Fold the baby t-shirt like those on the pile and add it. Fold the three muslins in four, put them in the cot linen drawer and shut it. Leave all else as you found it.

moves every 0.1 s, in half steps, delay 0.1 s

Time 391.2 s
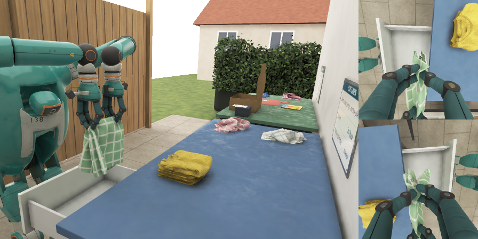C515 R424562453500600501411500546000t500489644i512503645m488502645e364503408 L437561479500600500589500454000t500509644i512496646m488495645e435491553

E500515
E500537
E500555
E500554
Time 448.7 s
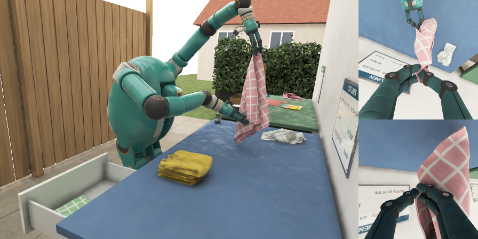C515 R580573534589546507492500600000t500493647i512504648m488504648e478547475 L590493547533593483511514598000t500507645i512498647m488496644e539460622

R473488475497496505500t500526484i500480489m500478488 L501508504
R470488472497496505500t500526484i500480489m500478488 L504508505
R468488468497494505500t500523486 L504508505
R469486470497494505500 L504508505
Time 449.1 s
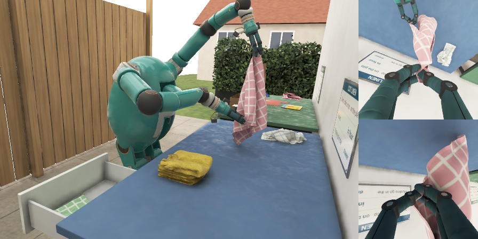C515 R575571529587549508489502599000t500498645i512500646m488503647e473543471 L590495548533593483511514598000t500507645i512498647m488496644e540460623

R469486470498494507500 L502508506
R474488473 L502508506
R480492479499496503500 L501506504
R488496489499496503500
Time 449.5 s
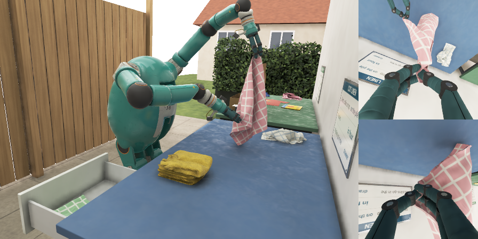C515 R568568522585552511485503599000t500498645i512500646m488503647e463535466 L591497549533593483511514598000t500507645i512498647m488496644e541460625

hold
R499500498
hold
L500500500
